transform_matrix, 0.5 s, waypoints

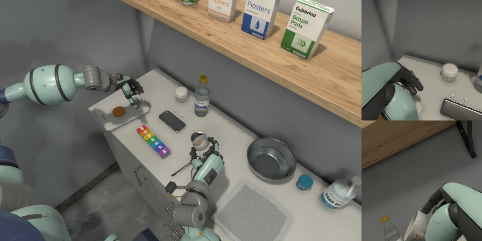R 541 60 1030, 51 79 -34, 84 -36 41, 28, tips 16 18 124, 17 77 125, 6 46 63, -10 44 56. L 549 408 989, 25 -40 -88, -74 -67 10, 75, tips 15 -2 124, 21 -92 125, 4 -92 125, -13 -92 121. Camera 226 -186 1647, 43 46 -78, 71 -70 -2
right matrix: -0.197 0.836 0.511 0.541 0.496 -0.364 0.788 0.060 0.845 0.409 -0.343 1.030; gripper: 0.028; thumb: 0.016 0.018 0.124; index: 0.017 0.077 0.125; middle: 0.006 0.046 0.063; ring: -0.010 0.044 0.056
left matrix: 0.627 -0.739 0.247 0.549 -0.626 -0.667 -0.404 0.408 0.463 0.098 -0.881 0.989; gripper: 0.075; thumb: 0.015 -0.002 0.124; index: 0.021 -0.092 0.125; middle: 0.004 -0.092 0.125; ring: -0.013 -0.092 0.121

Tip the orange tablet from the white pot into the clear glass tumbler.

right matrix: -0.197 0.836 0.511 0.541 0.496 -0.365 0.788 0.059 0.846 0.409 -0.343 1.030; gripper: 0.014; thumb: 0.018 0.037 0.120; index: 0.017 0.059 0.122; middle: 0.006 0.046 0.062; ring: -0.010 0.044 0.055
left matrix: 0.392 -0.806 0.444 0.549 -0.290 -0.566 -0.771 0.255 0.873 0.173 -0.455 1.042; index: 0.021 -0.091 0.125
